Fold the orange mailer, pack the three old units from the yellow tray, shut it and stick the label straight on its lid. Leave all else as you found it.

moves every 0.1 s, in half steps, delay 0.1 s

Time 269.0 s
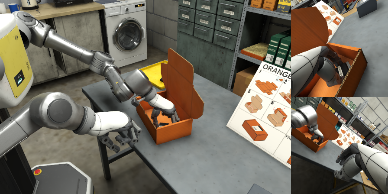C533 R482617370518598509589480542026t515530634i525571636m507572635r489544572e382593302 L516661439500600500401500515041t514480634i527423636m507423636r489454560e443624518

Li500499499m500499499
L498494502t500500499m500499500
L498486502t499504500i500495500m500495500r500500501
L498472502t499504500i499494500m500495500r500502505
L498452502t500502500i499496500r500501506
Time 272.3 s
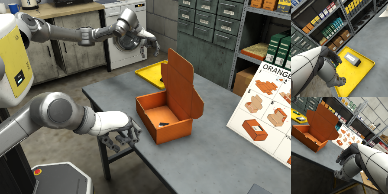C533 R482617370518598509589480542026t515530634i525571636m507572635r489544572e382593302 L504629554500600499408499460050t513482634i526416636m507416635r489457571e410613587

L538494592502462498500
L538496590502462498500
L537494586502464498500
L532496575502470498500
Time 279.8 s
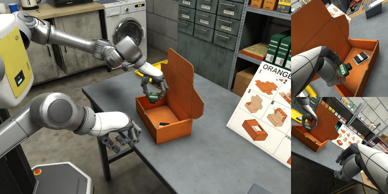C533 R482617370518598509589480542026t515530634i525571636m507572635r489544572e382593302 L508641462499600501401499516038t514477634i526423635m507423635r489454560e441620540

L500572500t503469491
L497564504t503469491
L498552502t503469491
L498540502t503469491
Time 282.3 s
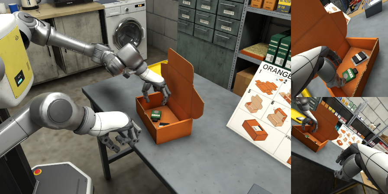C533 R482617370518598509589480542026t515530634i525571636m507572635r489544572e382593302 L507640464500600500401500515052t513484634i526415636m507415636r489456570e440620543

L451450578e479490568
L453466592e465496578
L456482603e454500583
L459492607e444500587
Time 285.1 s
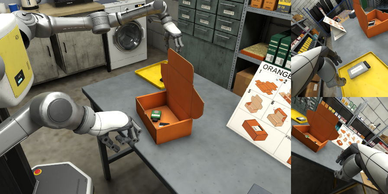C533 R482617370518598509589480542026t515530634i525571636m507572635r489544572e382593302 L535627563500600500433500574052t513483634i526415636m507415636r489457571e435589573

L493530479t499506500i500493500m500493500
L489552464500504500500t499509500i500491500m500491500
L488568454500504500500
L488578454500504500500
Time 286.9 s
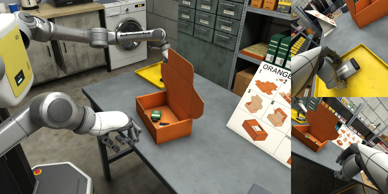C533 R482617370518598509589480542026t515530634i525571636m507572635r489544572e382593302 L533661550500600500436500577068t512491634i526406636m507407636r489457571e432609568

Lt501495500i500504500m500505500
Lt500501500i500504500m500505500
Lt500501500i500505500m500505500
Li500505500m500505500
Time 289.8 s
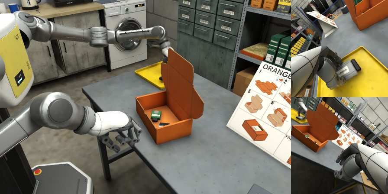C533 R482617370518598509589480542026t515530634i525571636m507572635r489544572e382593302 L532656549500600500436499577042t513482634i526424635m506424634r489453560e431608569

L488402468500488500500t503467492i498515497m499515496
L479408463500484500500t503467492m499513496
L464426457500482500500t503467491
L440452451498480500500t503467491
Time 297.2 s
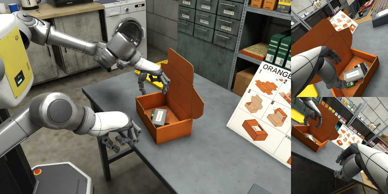C533 R482617370518598509589480542026t515530634i525571636m507572635r489544572e382593302 L504626459510600499400510501066t512490634i526408635m507408635r489457571e444617537

L479486606501502496500
L481488606501504496500e461502592
L481488606e457496593
L479486606500504498500
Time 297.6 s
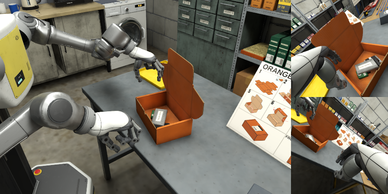C533 R482617370518598509589480542026t515530634i525571636m507572635r489544572e382593302 L501623478513599499401513503066t512490634i526408635m507408635r489457571e438618551

L480488604501504496500
L482488604501502496500
L481486606501502496500
L479486606501504496500
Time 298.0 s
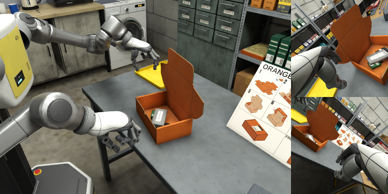C533 R482617370518598509589480542026t515530634i525571636m507572635r489544572e382593302 L498621500516599499401516505066t512490634i526408635m507408635r489457571e426618570

L480486604501504496500
L482488602501502496500
L482488602501502496500e422476566
L484490589500502498500
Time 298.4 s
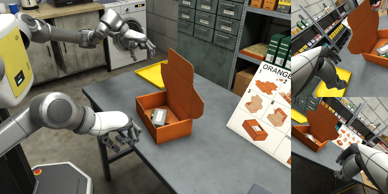C533 R482617370518598509589480542026t515530634i525571636m507572635r489544572e382593302 L494618525519598499402519508066t512490634i526408635m507408635r489457571e406614590

L487490567500502498500
L491494539
L496498516
hold
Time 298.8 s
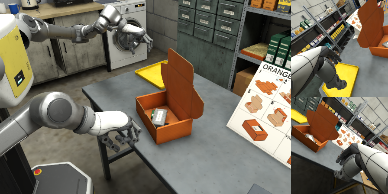C533 R482617370518598509589480542026t515530634i525571636m507572635r489544572e382593302 L492616537520598498403521509066t512490634i526408635m507408635r489457571e398611595

hold
hold
R496492501 L496494499
R498480502e504482501 L498480502e500484498
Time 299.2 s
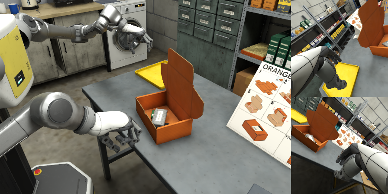C533 R482617370518598509589480542026t515530634i525571636m507572635r489544572e382593302 L492616537520598499403520509066t512490634i526408635m507408635r489457571e398611595

R498464500e504464501 L498464502e500466498
R498452500e502454500 L498452500e502454500
R496450499e504452501 L496450499e504454501
R498454502e504456501 L498452502e502458498
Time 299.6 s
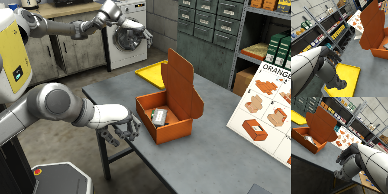C533 R482609370518598509589480542026t515530634i525571636m507572635r489544572e383584302 L492608537520598499403521509066t512490634i526408635m507408635r489457571e398602595

R498464502e502464500 L498464502e498464498
L498484500
hold
R498498500
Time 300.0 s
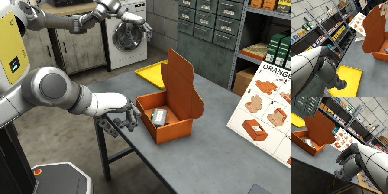C533 R482603370518598509589480542026t515530634i525571636m507572635r489544572e382580302 L492602537520598499403520509066t512490634i526408635m507408635r489457571e398597595

hold
hold
hold
B497495505
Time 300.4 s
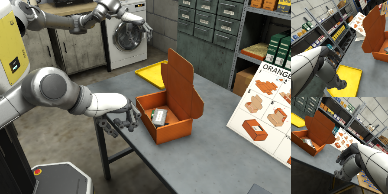C533 R482603370518598509589480542026t515530634i525571636m507572635r489544572e382580302 L492603537520598499403520509066t512490634i526408635m507408635r489457571e398598595

B492486513
B486474523
B480464532
B475455539
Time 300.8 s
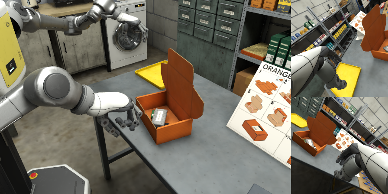C533 R483603370518598509587480546026t515530634i525571636m507572635r489544572e385580297 L484603537520598499402520504066t512490634i526408635m507408635r489457571e390598591

B472448545
B471445548
B470443550
B471444550
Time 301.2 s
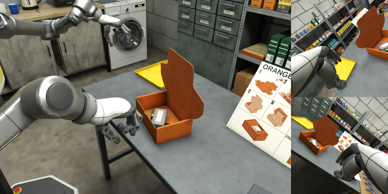C533 R484603364516598512580480557026t515530634i525571636m507572635r489544572e397580281 L463602531520598502403521491066t512490634i526408635m507408635r489457571e364598573

B472447548
B474452543
B478459536
B483469527
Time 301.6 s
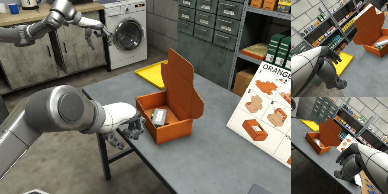C533 R486603360515598514571480567026t515530634i525571636m507572635r489544572e412580266 L443602522520598505405521478066t512490634i526408635m507408635r489457571e338598550

B489481518
B495492508
hold
hold
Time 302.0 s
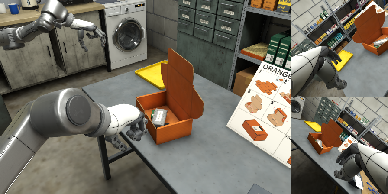C533 R488603359514598515568480571026t515530634i525571636m507572635r489544572e419579260 L437602519520598506406521474066t512490634i526408635m507408635r489457571e328598539

hold
hold
hold
hold
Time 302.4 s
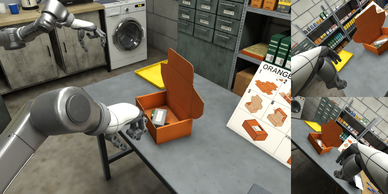C533 R488603359514598515568480570026t515530634i525571636m507572635r489544572e419580260 L437602519520598506406520474066t512490634i526408635m507408635r489457571e329598540

hold
hold
L510504489500502500500t500501500i500499500m500499500
L525510477500506502500
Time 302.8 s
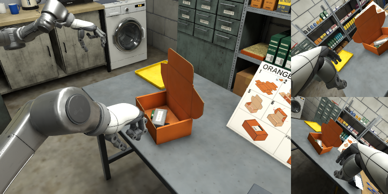C533 R487603359514598515568480570026t515530634i525571636m507572635r489544572e419580260 L438603518520598506406520474066t512490634i526408635m507408635r489457571e330598539

L548518462499510504500
L564524448499512506500
L573528441499512506500
L573528439499514506500
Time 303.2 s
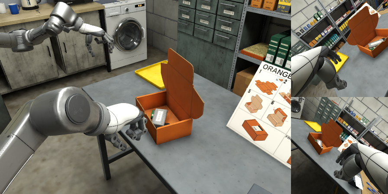C533 R488603359514598515568480570026t515530634i525571636m507572635r489544572e419580260 L448607510516599504403517481067t512491634i526408635m507407635r489457571e340600537

L573528439499514506500
L573528441499514506500
L573530441499516506500
L575530440499516504500
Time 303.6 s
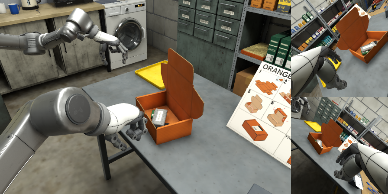C533 R488603359514598515568480570026t515530634i525571636m507572635r489544572e419580260 L464614497511599502401511491067t512491634i526408635m507407635r489457571e358602530

L575530442499514504500
L573530441499514506500
L573530441499514506500
L575528440499514504500
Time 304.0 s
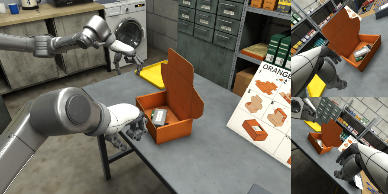C533 R488603359514598515568480570026t515530634i525571636m507572635r489544572e418580260 L481621484505600501400505502067t512491634i526408635m507407635r489457571e375602520

L575528440499514504500
L573530439497514504500
L569532439497514504500
L563536438500512502500
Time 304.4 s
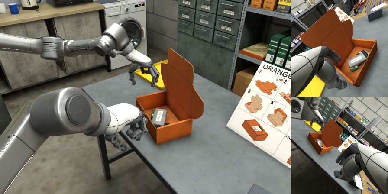C533 R488603359514598515568480570026t515530634i525571636m507572635r489544572e419580260 L499629469500600500401500514067t512491634i526407635m507407635r489457571e393598504

L555540437500512498500
L547546438500512498500
L535552452500508498500
L522560469498506498500
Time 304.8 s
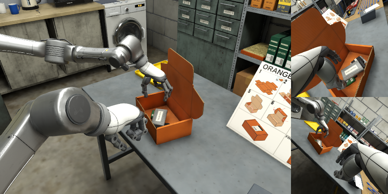C533 R488603359514598515568480570026t515530634i525571636m507572635r489544572e419580260 L509637457499600500402499522067t512491634i526407635m507407635r489457571e401598493

L510564487
L502564500
L497554504e498518484
L498540502e500510488
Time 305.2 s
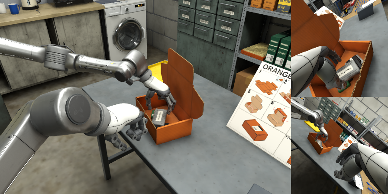C533 R488603359514598515568480571026t515530634i525571636m507572635r489544572e419580260 L512652454499600500403500524067t512491634i526407635m507407635r489457571e402602485

L496528501
L496518499
hold
hold
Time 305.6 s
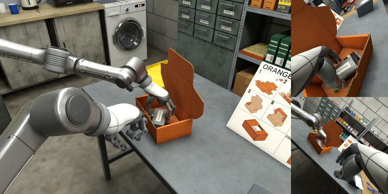C533 R488603359514598515568480570026t515530634i525571636m507572635r489544572e419580260 L512657454500600500403500524067t512491634i526407635m507407635r489457571e402604484

hold
hold
hold
L498496502
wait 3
Lt501496500i500504500m500503500
Lt501494500i500505500m500505500
Li500505500m500505500
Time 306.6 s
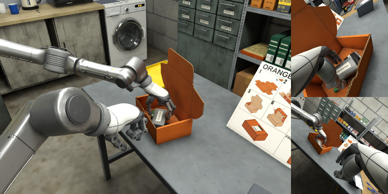C533 R488603359514598515568480570026t515530634i525571636m507572635r489544572e419580260 L512657454500600500403500524063t512489634i526410635m507409635r489457571e402604484

Lt501495500i500505500m500505500
Lt501496500i500505500m500505500
Lt501496500i499500500m500505500
Lt500499500i500501500m500501500
Lt500493500i500503500m500502500r500500499
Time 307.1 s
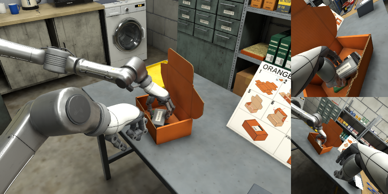C533 R488603359514598515568480570026t515530634i525571636m507572635r489544572e419580260 L512657454500600500403500524053t513484634i525414635m507415635r489457571e402604484

Lt501488499i500506500m500504499r500500497
Lt501487498i499506499m500506498r500500497
Lt501487498i499508499m500508498r500500497
Lt501487498r500500497
Lt501487498m500507499r500500497
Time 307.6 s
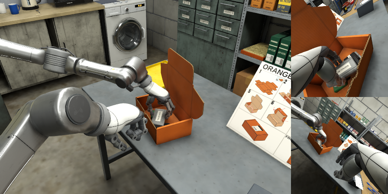C533 R488603359514598515568480570026t515530634i525571636m507572635r489544572e419580260 L512657454500600500403500524051t513482634i525415635m507415635r489457568e402604484

Lt501487498r500499497
Lt501487498r500499497
L498498500500496500500t500487498r500499497
L498496500500488500500t500487498r500499497
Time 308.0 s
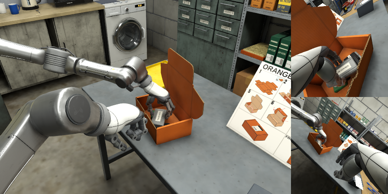C533 R488603359514598515568480570026t515530634i525571636m507572635r489544572e419580260 L512656454500600500403500523050t513482634i526416635m507416635r489456563e402604483

L500496500500482498500t500490499i500506500m500505499r500499498
L502498500500474498500t500495500i500502500m500502500r500499500
L504500501500468500500t500496500i500502500m500503500r500500502
L504502501500468500500t500494500i500503500
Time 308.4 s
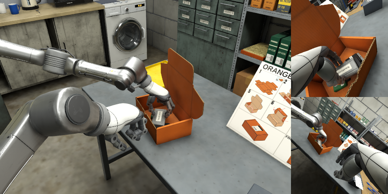C533 R487603359514598515568480570026t515530634i525571636m507572635r489544572e419580260 L512655454500600500400500508041t514477634i525420635m507420635r489454561e402605481

L502504498500472500500t500493499m500503500
L500504500502476500500t500491498i500502499r500499499
L500506500500484500500t500490498i500502499m500504499
Lt500490498r500499498
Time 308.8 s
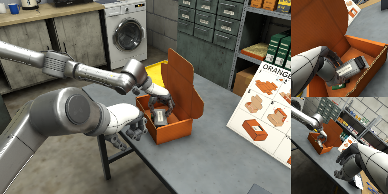C533 R487603359514598515568480570026t515530634i525571636m507572635r489544572e419580260 L513655454500600500400500490039t514477634i525423635m507420635r489454562e403606477

Lt500490498
Lt500490498
Lt500490498
L498504502t500492499i500499501m500502500r500500501
L498502502t499500500i500493501m500496500r500502504
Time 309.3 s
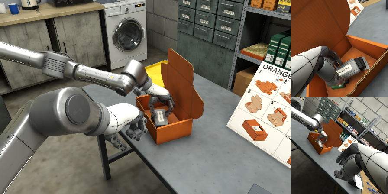C533 R487603359514598515568480570026t515530634i525571636m507572635r489544572e419580260 L514655454500600500401500487039t514477634i525424634m507420634r489454561e403606477

Lt498510501i500486501m500490501r500503508
L498500500t498514501i500485501m500488501r500500507
L496492501t498515500i500491500r500501506
L494480501t498511499
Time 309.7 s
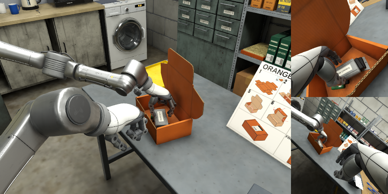C533 R488603359514598515568480570026t515530634i525571636m507572635r489544572e419580260 L514655454500600499401500488056t513483634i525411636m507411635r489456568e403606477

L494458501500498498500t500503500
L494438501t500499500
L492426497500496500500
L485420494500494502500t500498500e512468514
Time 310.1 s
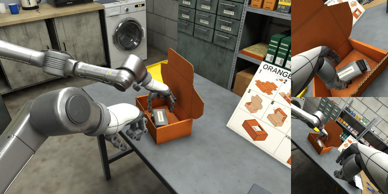C533 R488603359514598515568480570026t515530634i525571636m507572635r489544572e419580260 L513646454501600500401501486068t512492634i525408635m507408636r489457571e404603480

L477418493500492502500e508470517
L471418490500490500500
L471432490500490500500
L477450493502492500500
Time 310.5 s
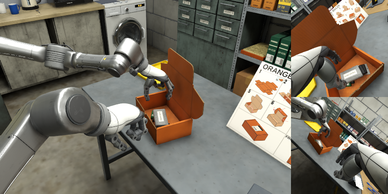C533 R488603359514598515568480570026t515530634i525571636m507572635r489544572e419579260 L509631452501600499402500481067t512491634i525408635m507408636r489457571e404600483

L487470494
L492486497500498502500
hold
hold
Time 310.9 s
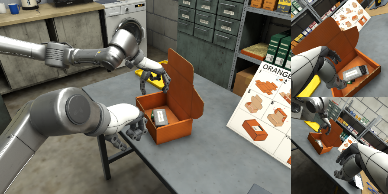C533 R488603359514598515568480570026t515530634i525571636m507572635r489544572e419580260 L506624451500600500403500477067t512491634i525408635m507408636r489457571e405598484

hold
L498488500501500494500t500497500i500503500m500504500
L500476502504498488500t501494500i500507500m500507500
L502462502507494481500t501491500i500510500m500510500
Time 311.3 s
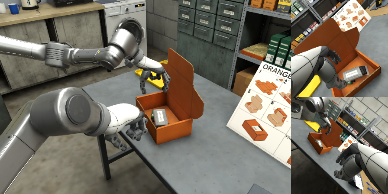C533 R488603359514598515568480570026t515530634i525571636m507572635r489544572e419580260 L507623451503600500403503476063t512489634i525410635m507410636r489457571e404598484

L504450503508492475500t502490500i500511500m500510500
L504442503508492471500t502490500i500505500m500506500
L505440505510490469500t500497500i500505500m500505500
L505440505511490467500t500497500e499496506
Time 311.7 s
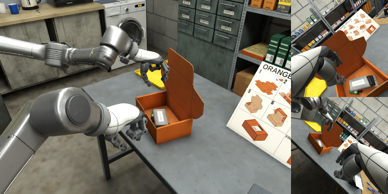C533 R488603359514598515568480570026t515530634i525571636m507572635r489544572e419580260 L509610452524597508408525471040t514477634i525421635m507421636r489457571e403599486

L508440503511492467500e501492506
L515438506510492471500t500493499i500504500m500504499r500499498e506488499
L525436511510494473500t500501500i500501500m500500499r500500501e511482495
L534436515507496477500t500501500i500499500m500499500r500500501e515472494
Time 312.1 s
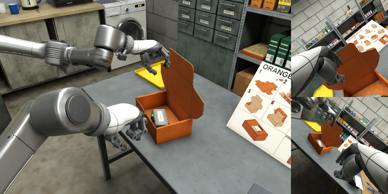C533 R488603359514598515568480570026t515530634i525571636m507572635r489544572e419580260 L513599453541590516416544468032t515473634i525425635m507425635r489456570e404598487

L542440518507498481500e517464494
L536452515506500485500e515472492
L523468511503500490500
L509482507501500494500
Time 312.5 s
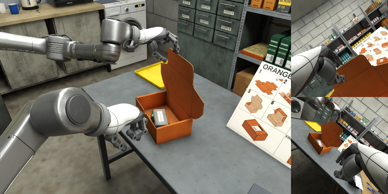C533 R488603359514598515568480570026t515530634i525571636m507572635r489544572e419580260 L522587456552583521423556470036t514475634i525423635m507423635r489456571e407591486

L499492504
hold
hold
hold
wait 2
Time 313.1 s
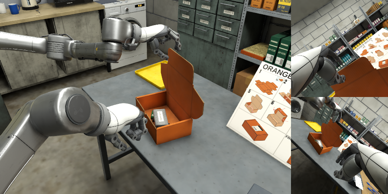C533 R488603359514598515568480570026t515530634i525571636m507572635r489544572e419580260 L523586457553582521424557470036t514475634i525423635m507423635r489456571e407590486

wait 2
L502504502
L508508503500500502500
L515514506497500506500
L519520511497500508500
L520522513497500508500
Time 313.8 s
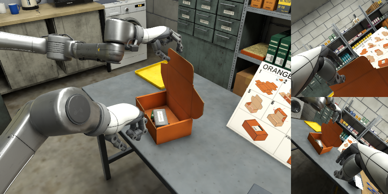C533 R488603359514598515568480570026t515530634i525571636m507572635r489544572e419580260 L525588457551583520423555469036t514475634i525423635m507423635r489456571e408590484

L521522511497500506500
L517516508497500504500
L509510505497500504500
L501502504
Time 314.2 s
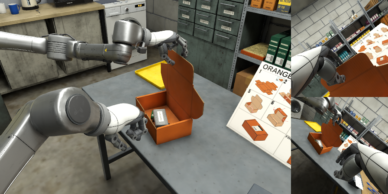C533 R488603359514598515568480570026t515530634i525571636m507572635r489544572e419580260 L530593459547586518420551468036t514475634i525423635m507423635r489456571e409589481

L498498502
hold
hold
Lt500497500i500504500m500504500
Lt501495500i500505500m500505500
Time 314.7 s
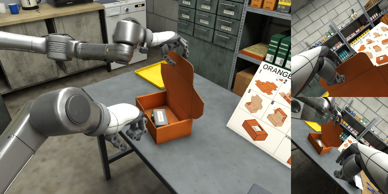C533 R488603359514598515568480570026t515530634i525571636m507572635r489544572e419580260 L531594459546587518419550468034t514475634i525424636m507424635r489456571e410588481

Li500505500m500505500
Lt501496500i500505500m500505500
Lt500497500i500505500m500505500
Lt501497500i500505500m500505500
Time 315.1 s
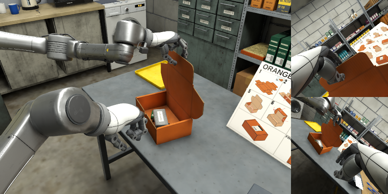C533 R488603359514598515568480570026t515530634i525571636m507572635r489544572e419580260 L530594459546587518419550468022t515469634i526431636m507431635r489456571e410588481

Lt501497500i500506500m500505500
Lt501497500i500506500m500505500
Lt501496500i500506500m500505500
Li500506500m500505500
